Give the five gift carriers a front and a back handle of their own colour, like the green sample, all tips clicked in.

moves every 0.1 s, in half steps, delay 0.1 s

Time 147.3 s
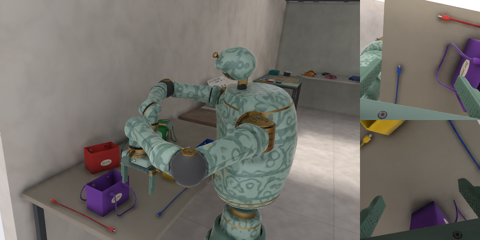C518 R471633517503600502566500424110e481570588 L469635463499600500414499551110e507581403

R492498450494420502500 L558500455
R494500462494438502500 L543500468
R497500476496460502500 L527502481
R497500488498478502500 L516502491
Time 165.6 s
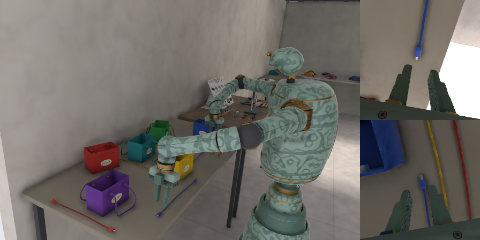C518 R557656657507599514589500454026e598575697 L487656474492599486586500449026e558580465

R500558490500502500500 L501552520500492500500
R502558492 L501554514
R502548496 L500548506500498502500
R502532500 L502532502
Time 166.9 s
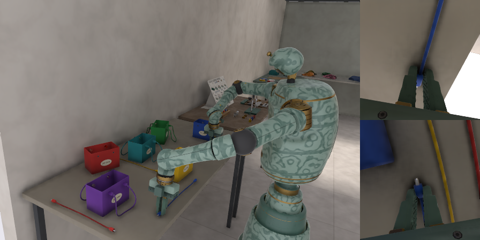C518 R557671655507599514588500452011e595584694 L487671478493599486588500453011e555588470

R500504500 L500498500
R500494500 L500484500
R500470500 L500458500
R502440500 L502430500
R502418502 L502406500
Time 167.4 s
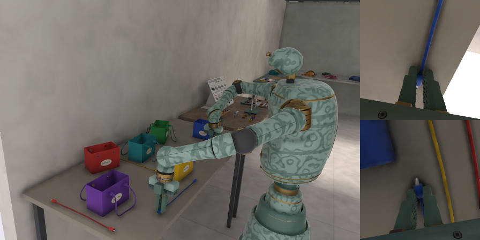C518 R556670655507599514588500452011e595582695 L487669478493599486588500453011e556586468

R502402502 L502388500
R502398500 L502386500500498500500
R502402500 L502398500500496500500
R502418500500506498500 L500406500500480500500e498452504
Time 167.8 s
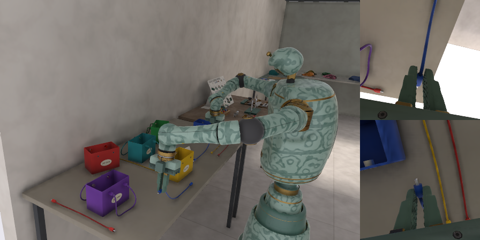C518 R557647655507599514588501452011e599571698 L487643478492599486588500453011e559574464

R500440500500514498500 L500408502500452498500e493452516
R500448500502528498500 L500402502500428498500e487450527
R500440500502548500500 L500394500500416500500e482450533
R500428500500566500500 L500386500500412500500
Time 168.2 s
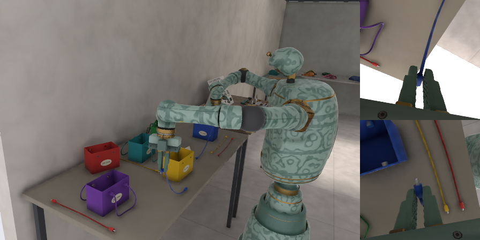C518 R557632655509599513581500442011e601563698 L487621478498599485599500485011e558564466

R502418500500578500500 L502386502500410500500
R500414500500582500500e512466497 L504386506498410500500
R500414500500582500500e512462495 L510388510498412500500
R502414500502582500500e512470497 L519392521500412500500
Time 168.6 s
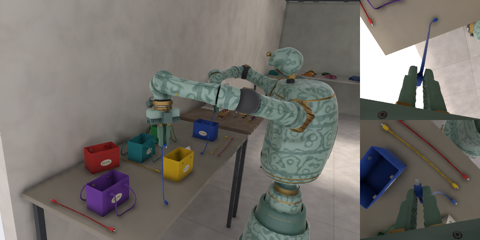C518 R556613654514599506537500407011e604557698 L487596478508599487585500552011e554552477

R502414500502580500500e514474499 L532400539500412500500
R502414496500580500500 L545416554500412498500
R504414490500582500500 L555436569500412498500
R507418478500580500500 L564460579502412498500
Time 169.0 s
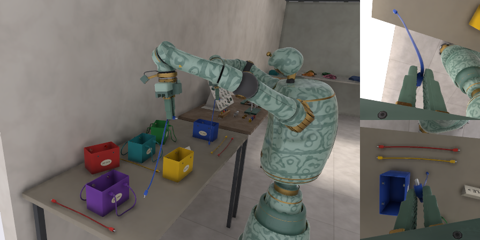C518 R557593654515599496475500403011e607551698 L493573486514599495533500595011e555541485

R510424467500578500500 L570480583502414498500
R514434455500578500500 L572494587502416498500
R517442443500582500500 L572500591502414498500
R519454433500582498500 L574504591502414498500
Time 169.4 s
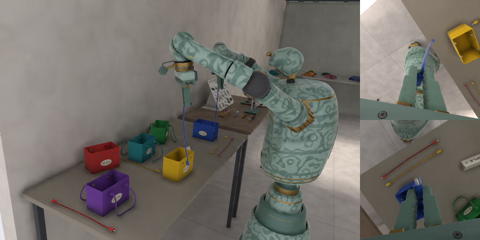C518 R559576647509599488423499436011e607546696 L508566505514599505466500594011e561540474

R523468427500578498500 L574504589502416498500
R523480427500574500500 L568502581502420498500e482544497
R521490433500568500500 L562502575500426498500e484530505
R515496447500554500500 L553504564500438498500e486514511
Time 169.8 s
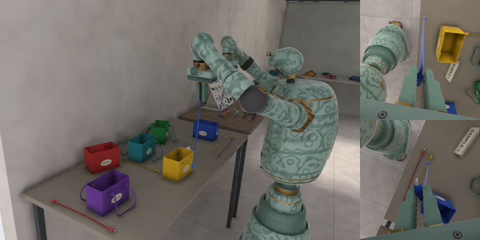C518 R562568633502599485401500484011e602544692 L522566522509599512420500560011e559551470

R510500463498536500500 L536504544502458500500e490510508
R507502480498520500500 L521504525502478500500e494504506
R504502492500508500500 L508504510500492500500e498502502
hold
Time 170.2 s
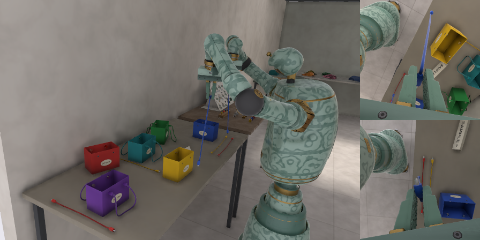C518 R565566623497599485402500520011e598544689 L532566534504599515402500522011e557553472

L502502500
L502502500
hold
hold
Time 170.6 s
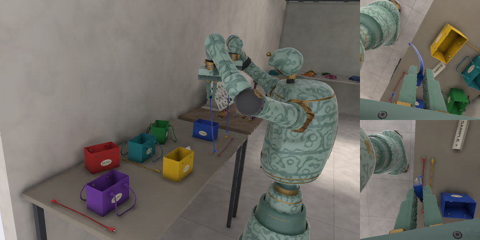C518 R566566622497599485402500521011e598544688 L532566534503599515402500521011e556553472

R500504500 L502504500
hold
hold
R502502500
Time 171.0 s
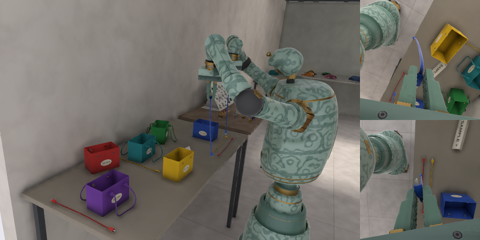C518 R565567622497599485402500521011e598544688 L532567534503599515402500521011e556554472

hold
hold
L500502500
hold
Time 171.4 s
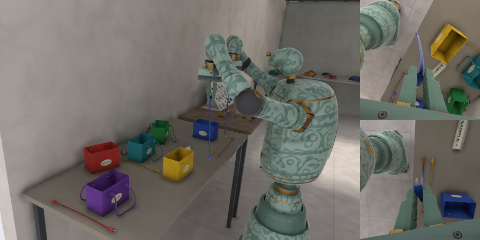C518 R565567622497599485402500521011e598544688 L532567534503599515402500521011e556554472

hold
B500499499
B500492494
B501481487
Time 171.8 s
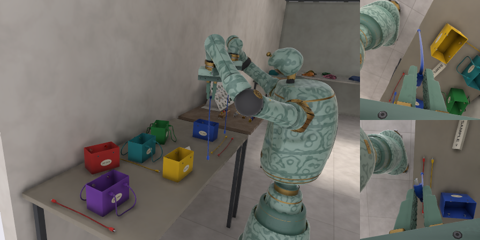C518 R566567623497599485402500521011e598544689 L532567534503599515402500522011e556554472

B502470479
B502460472
B502453468
B502448464
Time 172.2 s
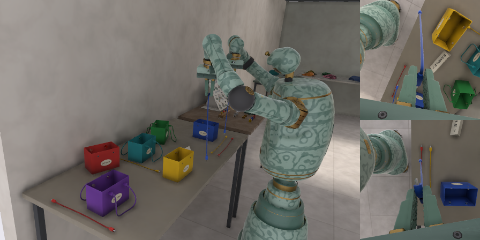C518 R571567640496599485404500527011e607544704 L532567554504599515404500528011e553554490

B502444461
B502444461
B501447463
B501452466
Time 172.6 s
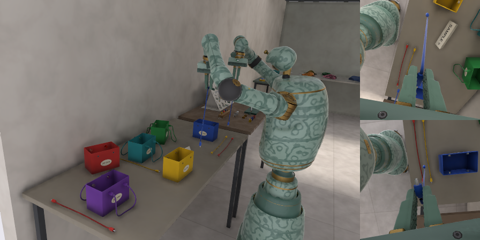C518 R584567673494599486408500538011e628544731 L536567592506599514408500538011e548554526

B502459472
B502468478
B501479485
B500490493
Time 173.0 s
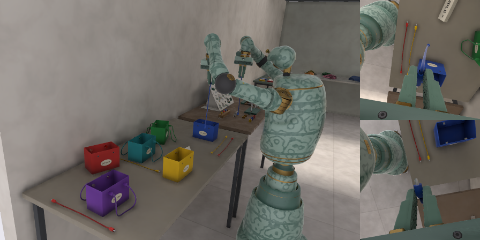C518 R596567695493599486411500546011e646544751 L541566618507599513411500546011e548554553

hold
hold
hold
hold
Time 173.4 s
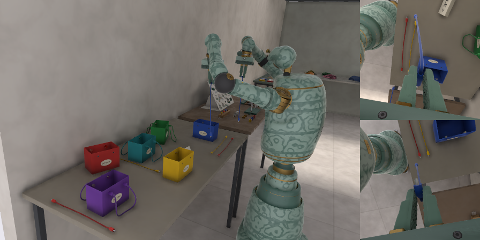C518 R599567698493599487412500547011e648544753 L543567623507599514412500548011e549554557

hold
hold
hold
hold
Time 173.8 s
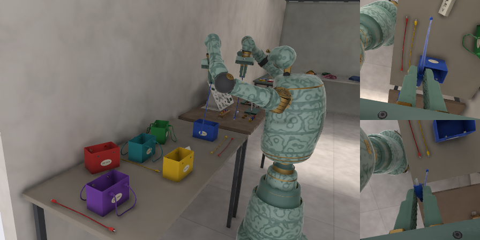C518 R599567699493599486412500547011e648544753 L543567623507599513412500548011e549554557

hold
hold
hold
hold
